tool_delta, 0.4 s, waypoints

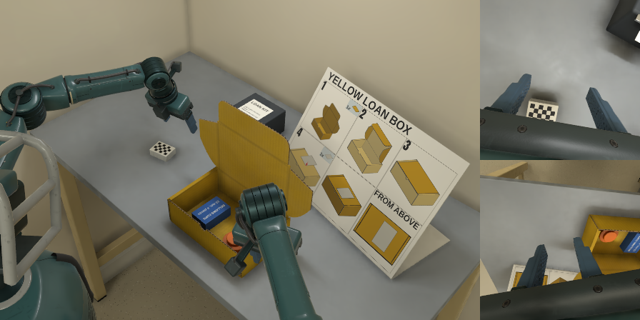R 57 834 641, 10 97 23, -90 -1 43, 40. L -161 929 1172, 19 94 30, 84 0 -54, 81. Base. Camera 1006, 0 67 74, 100 0 0

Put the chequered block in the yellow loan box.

R500500500500500500500 L448481480500488500500 B500500500
